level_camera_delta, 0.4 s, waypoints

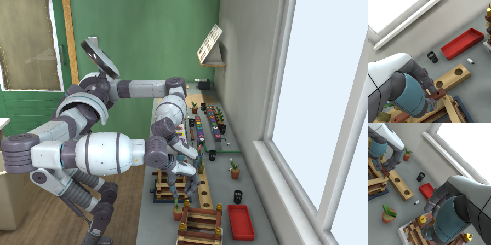R 17 756 983, 1 100 0, 88 -1 47, 30, tips 21 33 153, 34 83 154, 9 83 154. L 42 835 1235, -1 100 2, -100 -1 -2, 10, tips 22 -42 153, 33 -73 154, 9 -72 155. Base. Camera 976, 1 42 91, 100 -3 0

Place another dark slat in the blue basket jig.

R500501500501500500500t499501500i500500500m500499500 L500528500500500500490t501477492i498511496m499513494 B500500500
